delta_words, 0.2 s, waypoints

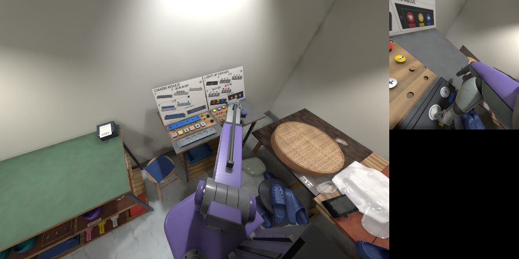R 357 763 755, 2 100 0, 88 -2 48, 64, tips 16 -9 122, 15 104 118, 7 36 86, -9 31 79, -18 32 70. Base. Head -31 50. Camera 814, 0 77 64, 100 0 0

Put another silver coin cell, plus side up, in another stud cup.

R left 2 away 1 cw 1 close 6t499506500i500495502m500500500r500500499l500500500 E500500
